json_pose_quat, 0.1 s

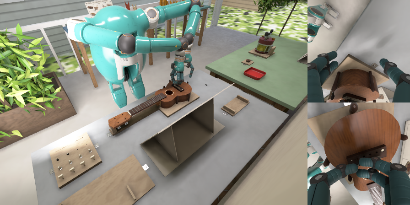R 417 166 87, 12 -22 -97, 98 -14 15, 0, tips 0 -10 130, 12 9 131, -12 2 129. L 332 306 59, 18 -21 -96, 77 64 0, 89, tips 0 54 145, 12 -53 147, -12 -53 147. Base. Camera 1004 -347 646, -63 37 -68, 54 84 -3
{"right": {"position": [0.417, 0.166, 0.087], "rotation": [0.124, 0.755, 0.644, -0.025], "gripper": 0.000, "thumb": [0.000, -0.010, 0.130], "index": [0.012, 0.009, 0.131], "middle": [-0.012, 0.002, 0.129]}, "left": {"position": [0.332, 0.306, 0.059], "rotation": [0.129, 0.418, 0.897, -0.059], "gripper": 0.089, "thumb": [0.000, 0.054, 0.145], "index": [0.012, -0.053, 0.147], "middle": [-0.012, -0.053, 0.147]}, "base": [0.000, 0.000, 0.000]}

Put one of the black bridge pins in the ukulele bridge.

{"right": {"position": [0.417, 0.166, 0.089], "gripper": 0.001, "thumb": [0.000, -0.007, 0.128], "index": [0.012, 0.005, 0.129], "middle": [-0.012, 0.002, 0.130]}}
